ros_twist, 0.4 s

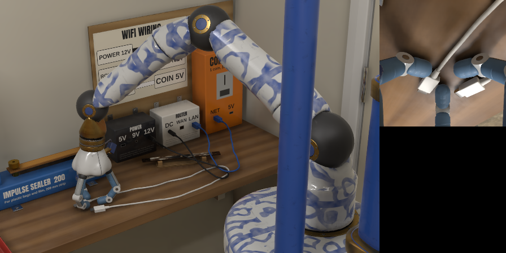R 461 372 1, -1 10 -99, -98 -20 -1, 27, tips 0 -22 133, 18 11 132, -19 11 133. Base. Camera -832 681 790, 83 -37 -41, -41 -91 -2

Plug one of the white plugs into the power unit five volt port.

twist: {linear: {x: 0.002, y: 0.000, z: -0.003}, angular: {x: 0.03, y: 0.00, z: 0.00}}
gripper: {position: 0.012}
thumb: {thumb_x: 0.000, thumb_y: 0.013, thumb_z: 0.000}
index: {index_x: -0.012, index_y: -0.007, index_z: -0.001}
middle: {middle_x: 0.014, middle_y: -0.008, middle_z: 0.000}
cmd_vel: {linear: {x: 0.000, y: 0.000}, angular: {z: 0.000}}
